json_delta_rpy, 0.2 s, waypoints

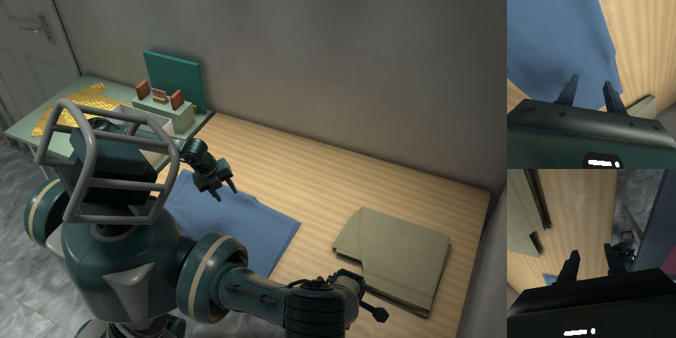R 218 -442 911, 24 9 -97, -95 -16 -25, 46. L 447 16 915, 23 -24 -94, 64 -69 33, 46. Base. Camera -355 -572 1958, 62 37 -69, 46 -89 -6

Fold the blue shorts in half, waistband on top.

{"right": {"position": {"x": 2.0, "y": 1.0, "z": 1.0}, "rotation": {"roll": 0.0, "pitch": 0.0, "yaw": 0.5}}, "left": {"position": {"x": -0.8, "y": 0.6, "z": 0.0}, "rotation": {"roll": -0.2, "pitch": 0.0, "yaw": 0.0}}, "base": {"forward": -0.2, "left": 0.6, "turn_left": 0.0}}
